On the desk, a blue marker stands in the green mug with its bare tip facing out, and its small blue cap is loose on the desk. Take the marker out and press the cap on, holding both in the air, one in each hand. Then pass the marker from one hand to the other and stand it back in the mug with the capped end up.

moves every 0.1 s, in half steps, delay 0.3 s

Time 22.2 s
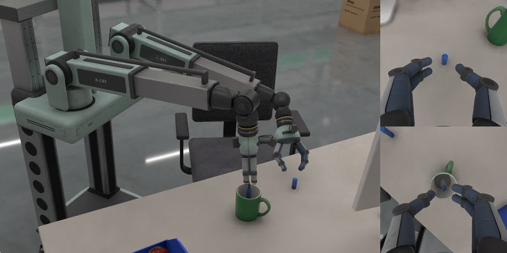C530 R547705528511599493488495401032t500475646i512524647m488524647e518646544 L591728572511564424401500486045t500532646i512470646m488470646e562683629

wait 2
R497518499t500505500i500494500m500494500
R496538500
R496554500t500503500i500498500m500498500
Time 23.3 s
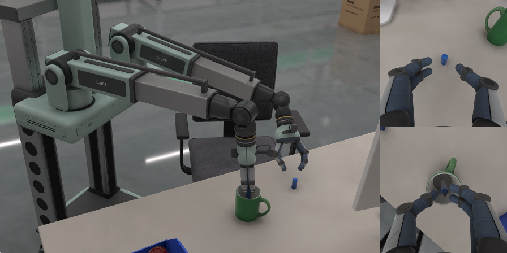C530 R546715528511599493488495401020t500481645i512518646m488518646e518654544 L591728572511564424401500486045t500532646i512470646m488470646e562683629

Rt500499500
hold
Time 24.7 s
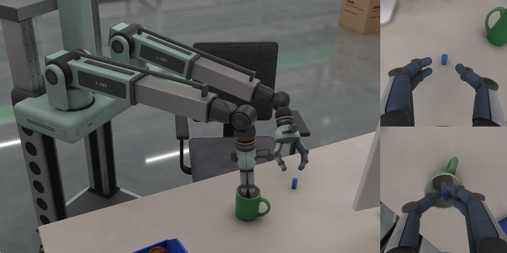C530 R546718528512599493488495401005t500488646i512512647m488509647e517657544 L591728572511564424401500486045t500532646i512470646m488470646e562683629

hold
R500474500m500498499 L500502496493502495500t500494500i500505500m500505500
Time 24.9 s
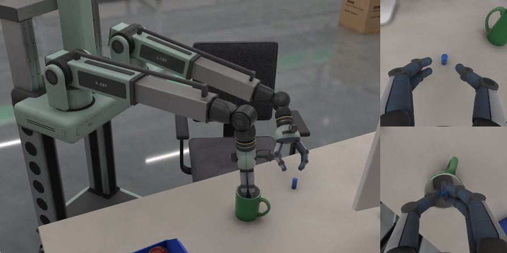C530 R546718528511599493488495401005t500488646i512511647m488509647e517657544 L591728572511564424401500486045t500532646i512470646m488470646e562683629

R500448500 L501506493488502491500
R500414500500494500500 L500510491483504487500t500494500
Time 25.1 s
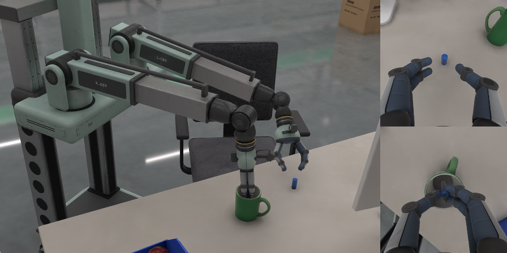C530 R546718528511599493488495401004t500489646i512511647m488510647e518657544 L591728572511564424401500486045t500532646i512470646m488470646e562683629

R498392501501488502500 L499510489482504485500t500495500i500505500m500505500
R490376503499482503500 L499510489480506486500t500499499i500501500m500501500
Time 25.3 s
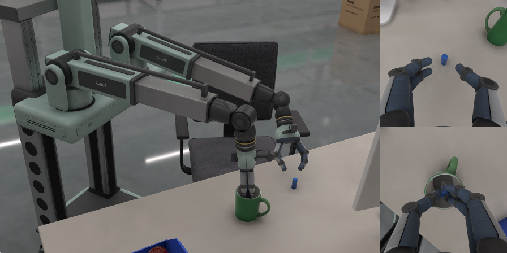C530 R546717528511599493488495401004t500489646i512511647m488510647e518656544 L591728572511564424401500486043t500531646i512471646m488471646e562683629

R476376507499478503500 L500510491480506486500t500495499i500503500m500503500
R445400517498476501500 L500508491480504486500t500498500
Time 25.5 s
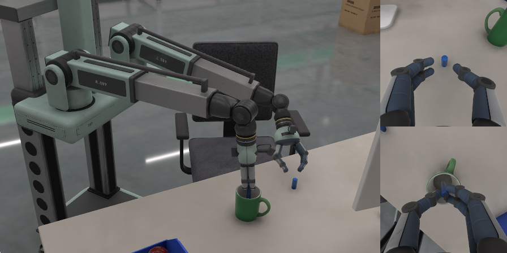C530 R547711528512599493489495401004t500489646i512511647m488509647e518651544 L591729571512560421401503487035t500526646i512474646m488474646e561686630

R413434529500474500500 L500508491479504484500t500495499i500504499m500504499
R393484535499472503500 L500508491480504486500t500501500i500500501m500500501
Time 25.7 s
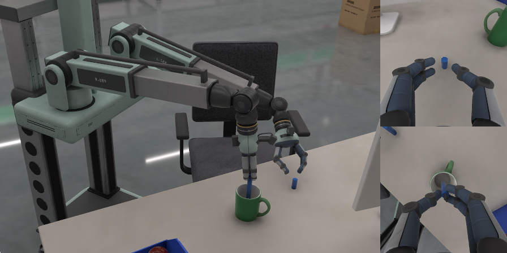C530 R546701528511599494494495400004t500489646i512511647m488509646e518642544 L591730570513555417401507488031t500524646i512476646m488476646e561689631

R392526536499472503500 L500508491480506486500i500501500m500501500
R416570529499472503500 L500510491480506486500
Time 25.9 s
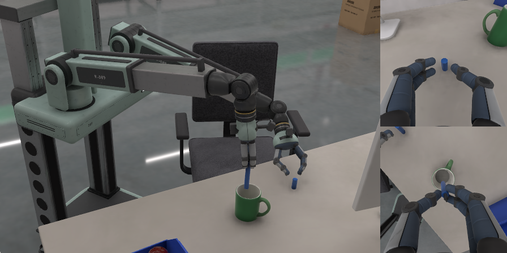C530 R543691529511599494501494400004t500489646i512511647m488509646e515634545 L591730569514549414401510490028t500522645i512477646m488477646e560693631

R440600520499474503500 L500510491480506486500
R466618510499474503500 L501510490480504486500
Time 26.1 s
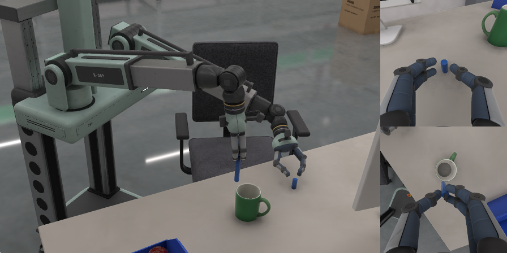C530 R534688532512599495509494401004t500489646i512511647m488509646e506632547 L591731568515543411402514490025t500521645i512478646m488478646e560697632

R482620505499478503500 L501510490480504486500
R492600502501484502500 L501510490479504484500
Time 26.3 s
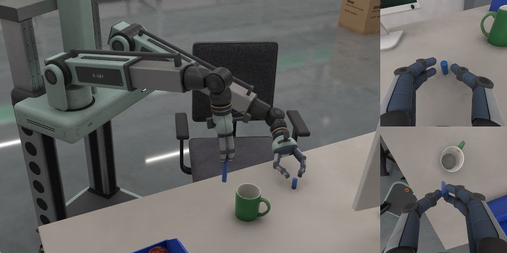C530 R526693535511599495517494402004t500489646i512511647m488509646e498636550 L591732567515538409402518491027t500522645i512478646m488478646e560700633

R498576501 L500510491479504484500
R500548500500496500500 L500510488482506485500
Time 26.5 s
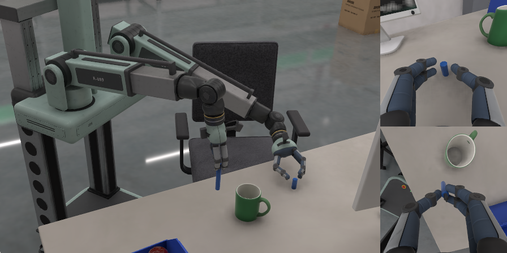C530 R522703536511599496525493403004t500489646i512511647m488509646e494644551 L591733567515532406403521491027t500523645i512479646m488479646e560704633

R500530500 L500510488483506487500
R500516500
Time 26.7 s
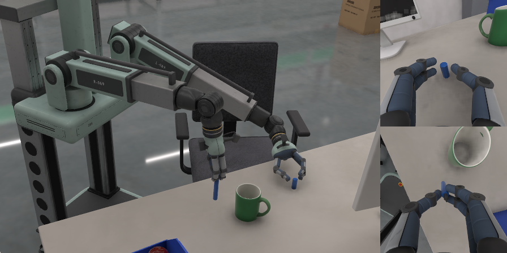C530 R522712536510599497530494405004t500489646i512511647m488509646e494652551 L591734566516526405404525491027t500523645i512479646m488479646e561708633

R499508503
R498504501 L499500498497500499500
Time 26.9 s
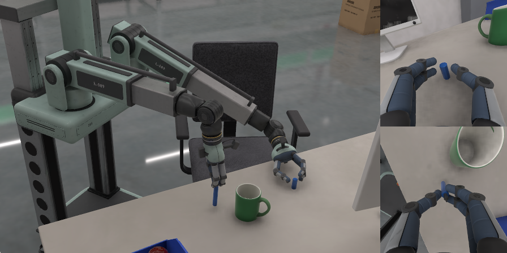C530 R522718536510599497532494405004t500489646i512511647m488509646e494656551 L591734565515519403405529491027t500523645i512479646m488479646e561712633

hold
R500502500
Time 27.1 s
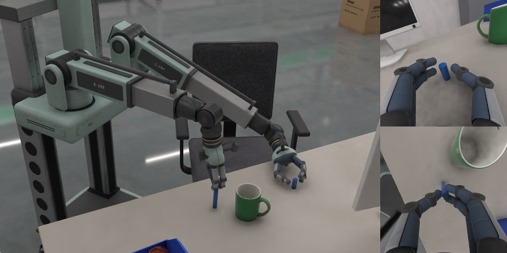C530 R522719536510599497532494405004t500489646i512511647m488509646e494658551 L591735564514515402406532491027t500523645i512479646m488479646e562715632

hold
hold
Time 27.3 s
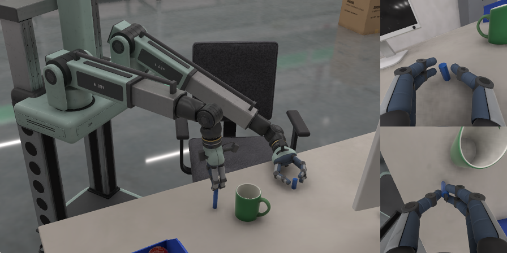C530 R522720536511599497532494405004t500489646i512511647m488509646e494658551 L591735564514514402406532491027t500523645i512479646m488479646e562716632

R500498500
hold
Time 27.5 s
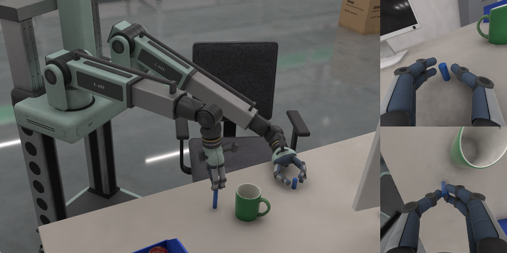C530 R522720536511599497532494405004t500489645i512511647m488509646e494658551 L591735564514514402406532491027t500523645i512479646m488479646e562716632

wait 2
Rt500502499i500498499m500499500
Rt500501500i500499500m500499500
Rt500498500i500502500m500502500
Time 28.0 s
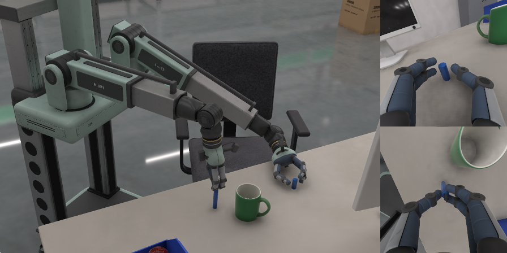C530 R522720536510599497532494405005t500489646i512512647m488510647e494658551 L591735564514514402406532491027t500523645i512479646m488479646e562716632

Rt500496500i500504500m500504500
Rt500492500i500508500m500508500
Rt500489500i500512500m500513500
Ri500508500m500510500
Rm500506500
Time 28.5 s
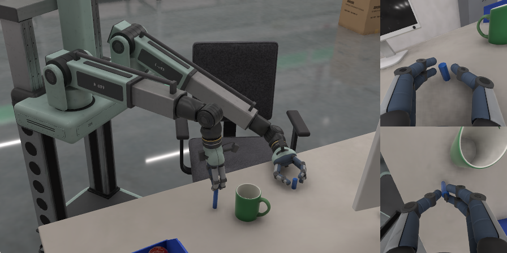C530 R522720536510599497532494405008t500487646i512513647m488511646e494658551 L591735564514514402406532491027t500523645i512479646m488479646e562716632

Ri500500499
hold
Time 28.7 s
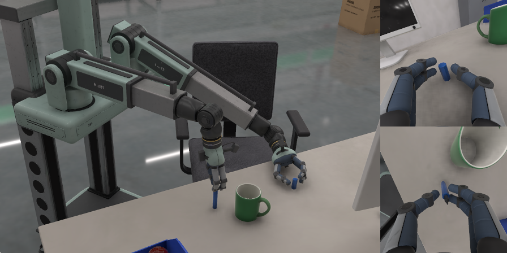C530 R522720536510599497532494405020t500481646i512519647m488517647e494658551 L591735563514514402406532491027t500523645i512479646m488479646e562716632

R497502499502500495500
R497508499508500482500
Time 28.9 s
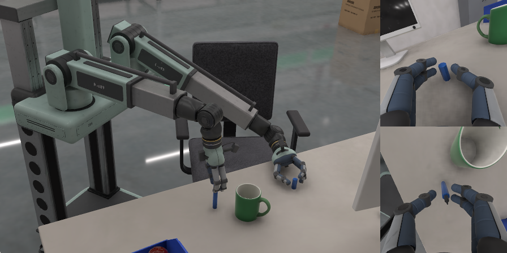C530 R522720536510599497532494405029t500477646i512523647m488522647e494658551 L591735563514514402406532491027t500523645i512479646m488479646e562716632

R495512498513498470500
R494514497515498462500
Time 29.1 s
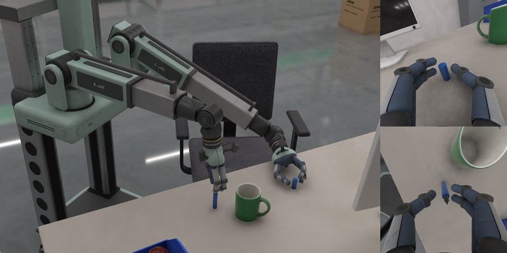C530 R522720536510599497532494405029t500476646i512522646m488523647e494658551 L591735563514514402406532491027t500523645i512479646m488479646e562716632

R494512497516498459500
R494512497515500457500
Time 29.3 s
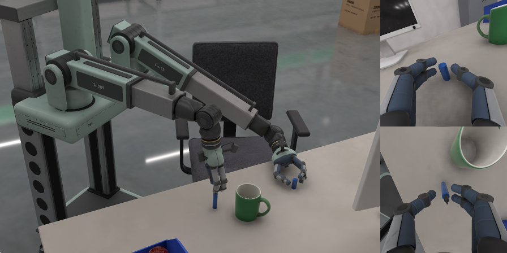C530 R522720536514599498532494405029t500476646i512522646m488523647e492659550 L591735564514514402406532491027t500523645i512479646m488479646e562716632

R494512497515500457500
R494512497515500457500
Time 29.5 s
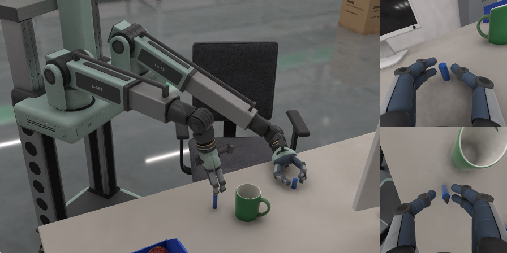C530 R521722536524597503532495405029t500476646i512522646m488523647e486661549 L591735563514514402406532491027t500523645i512479646m488479646e562716632

R494512497518498458500
R494512497518498458500
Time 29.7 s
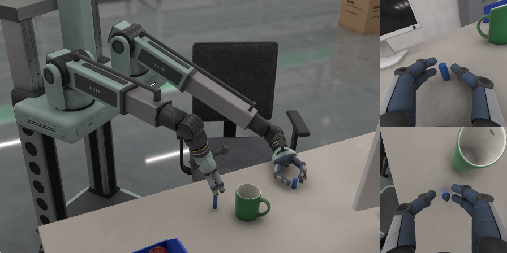C530 R521723536536593507532495405029t500476646i512522646m488523647e480664547 L591735564514514402406532491027t500523645i512479646m488479646e562716632

R495512496518498458500
R495512496515500457500
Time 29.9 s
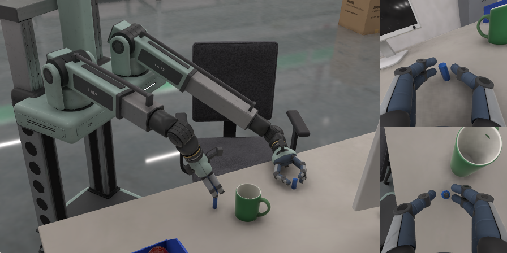C530 R521724536547588511531496405029t500476646i512522646m488523647e474667545 L591735564514514402406532491027t500523645i512479646m488479646e562716632

R495512496515500457500
R494512497515500457500
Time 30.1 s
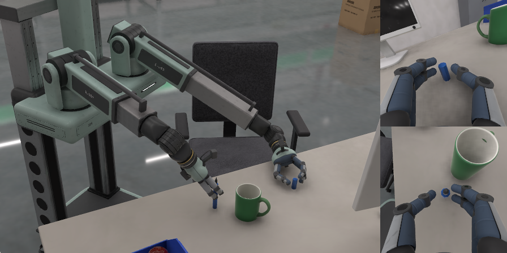C530 R521725535557580516531497405029t500476646i512522646m488523647e468671543 L591735563514514402406532491027t500523645i512479646m488479646e562716632

R494512497516498459500
R496514498516498459500
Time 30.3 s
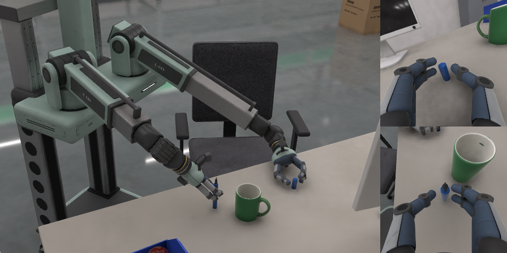C530 R521726535567572520531498405029t500476646i512522646m488523647e463676541 L591735563514514402406532491027t500523645i512479646m488479646e562716632

R496514498518498458500
R496514498518500458500
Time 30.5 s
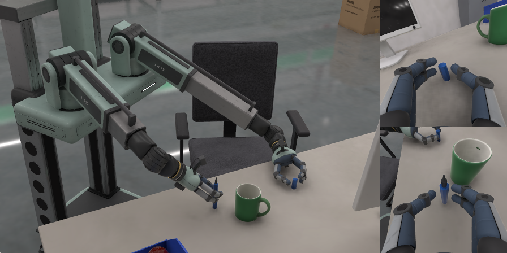C530 R521727535575562523531498405029t500476646i512522646m488523647e459682539 L591735563514514402406532491027t500523645i512479646m488479646e562716632

R496514498517500456500
R498516497515500457500
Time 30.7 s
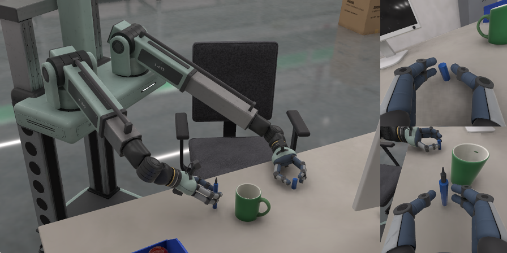C530 R520728535582551526531498405029t500476646i512522646m488523647e456688537 L591735563514514402406532491027t500523645i512479646m488479646e562716632

R498516497513498463500
R498510497510500476500
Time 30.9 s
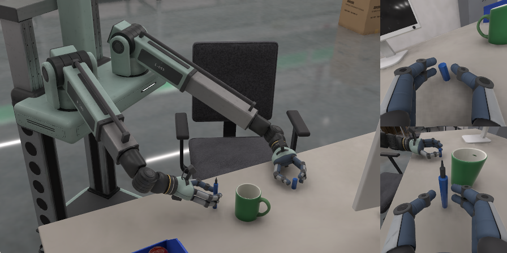C530 R520729535587539529532500405029t500476646i512522646m488523647e453695536 L591735563514514402406532491027t500523645i512479646m488479646e562716632

R499502498505500488500
hold
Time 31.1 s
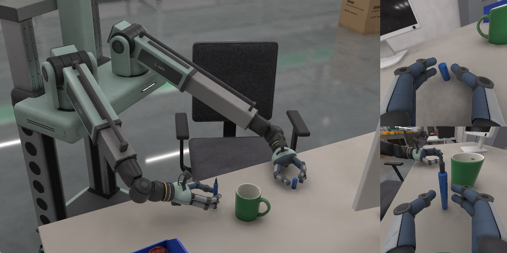C530 R520730535591527530532500405029t500476646i512522646m488523647e451702534 L591735563514514402406532491027t500523645i512479646m488479646e562716632

hold
hold
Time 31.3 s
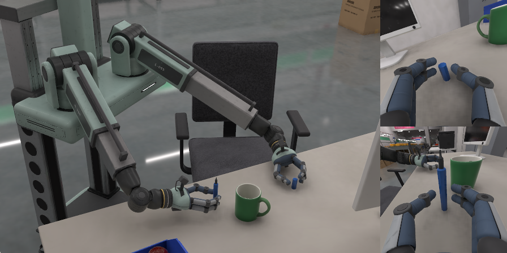C530 R520731534593517531532500405029t500476646i512522646m488523647e451708533 L591735563514514402406532491027t500523645i512479646m488479646e562716632

hold
hold
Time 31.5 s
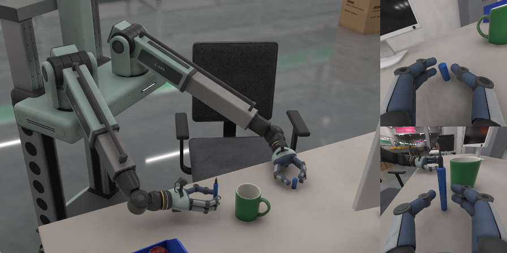C530 R520731534594515531532500405029t500476646i512522646m488523647e450709533 L591735563514514402406532491027t500523645i512479646m488479646e562716632

R499500503t500505500i500496500m500495500 Lt500496500i500504500m500504500
hold
Rt500505500i500496500m500495500 L500500500501500497500t500496500i500504500m500504500
Rt500505500i500496500m500495500 Lt500496500i500504500m500504500
Rt500505500i500496500m500495500 Lt500496500i500504500m500504500
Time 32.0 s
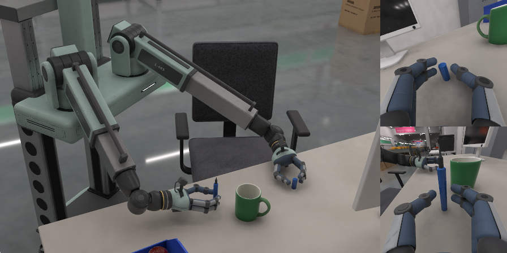C530 R520731534594515531532500405025t500479646i512521646m488521647e450709533 L591735563514514402406532491023t500521645i512480646m488480646e562716632

Rt500505500i500496500m500495500 L500498500500500500500t500496500i500504500m500504500
Rt500505500i500496500m500495500 Lt500496500i500504500m500504500
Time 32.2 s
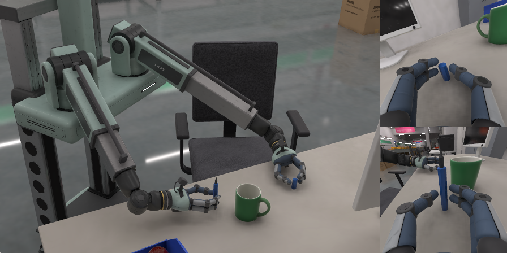C530 R520731534594515531532500405019t500481646i512518646m488518647e450709533 L591735563514514402406533491019t500519645i512483646m488483646e562716632

Rt500501500i500496501m500499500 Lt500499500i500505500m500504500
Rt500502499i500499500m500498499 Lt500501500i500505500m500499500
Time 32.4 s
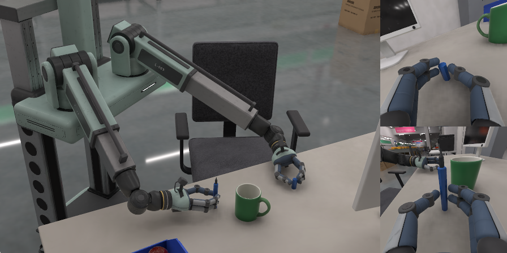C530 R520731534594516531532500405014t500485646i512516646m488515647e450709533 L591736563514514402406533491014t500516645i512485646m488485646e562716632

Rt500513494i500492496m500490496 Li500505500m500499500
Rt500525487i500484492m500481492 Li500506500
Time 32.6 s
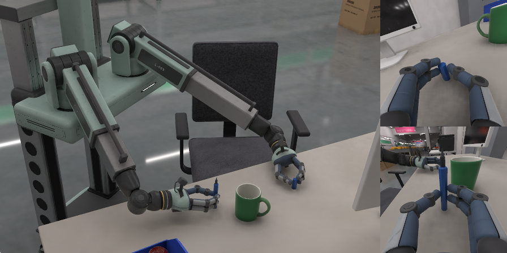C530 R520731534594516531532500405011t500486646i512515647m488514647e450709533 L591736563514514402406533491011t500515645i512486647m488486647e562716632

Rt500531482i500478489m500476488 Li500507499
Rt500529482i500478489m500476488 Lt500499500i500503499m500501500
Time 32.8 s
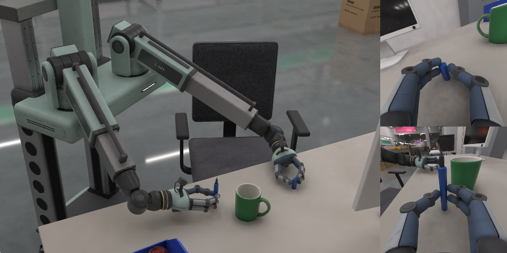C530 R520731534594516531532500405011t500486646i512514647m488514647e450709533 L591735563514514402406533491012t500516646i512488647m488486647e562716632

Ri500477489 Lt500493498i500506497m500505498
Rt500528483m500475488 Lt500487495i500510495m500509497
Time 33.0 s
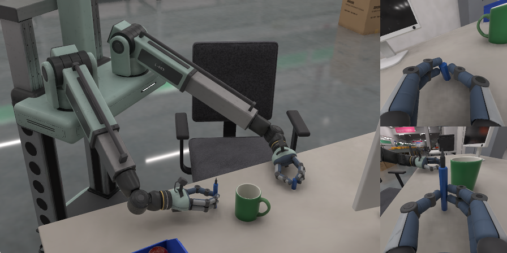C530 R520731534594516531532500405008t500488645i512513646m488513647e450709533 L591735563514514402406533491012t500517646i512490648m488486647e562716632

Lt500485493i500512494m500511495
Lt500491496i500508496m500507497
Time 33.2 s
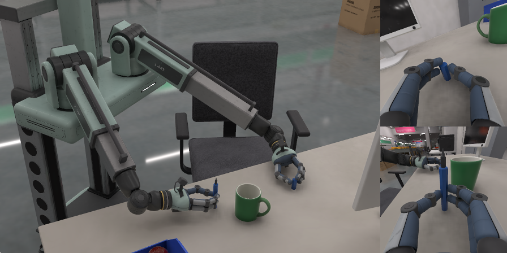C530 R520731534594516531532500405007t500489645i512513646m488513646e450709533 L591735563514514402406533491011t500517646i512490648m488486647e562716632

Lt500491496m500509497
Lt500490496i500508497m500510496
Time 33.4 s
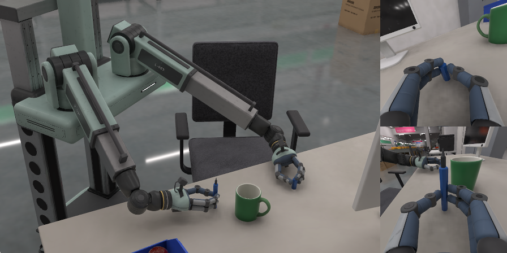C530 R520731534594516531532500405007t500489645i512513646m488513646e450709533 L591735563514514402406533491007t500514645i512492646m488488646e562716632

Lt500488495i500509496m500511496
hold
Lm500512495
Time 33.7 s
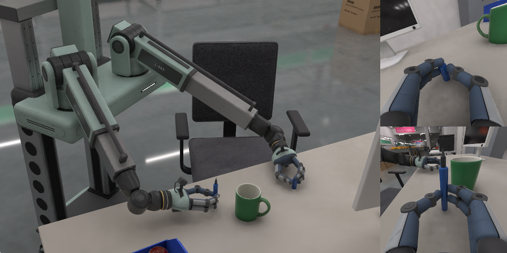C530 R520731534594516531532500405007t500489645i512513646m488513646e450709533 L591735563514514402406533491006t500513644i512493646m488488646e562716632

R500494500 L500496500
R500476500499500503500 L499476498501500502500
R503452501501500506500 L497450495503498505500
R513424506506502515500 L490418483510498513500t500492497i500503499m500509497
R527404512512506525500 L483394470516496521500
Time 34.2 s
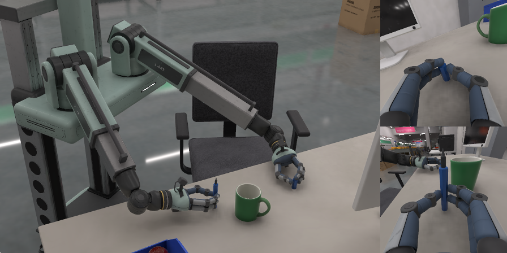C530 R520731534594516531532500405007t500489645i512513646m488513646e450709533 L591735563514514402406533491005t500513644i512494645m488488646e562716632

R550402520517510534500 L478380457521494529500
R569412525519510538500 L477376451526494534500
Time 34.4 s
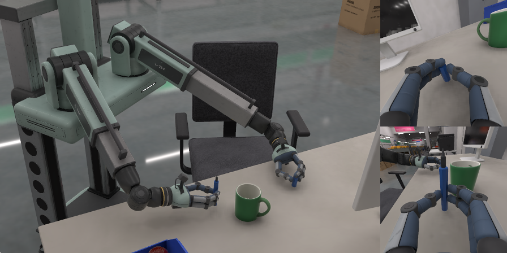C530 R520727534593518531532501405007t500489645i512513646m488513646e450706533 L591731563515515402405531491005t500513644i512495645m488488646e561713632

R587430531521512537500 L475374448527492535500
R595444534522512538500 L474376446528492537500
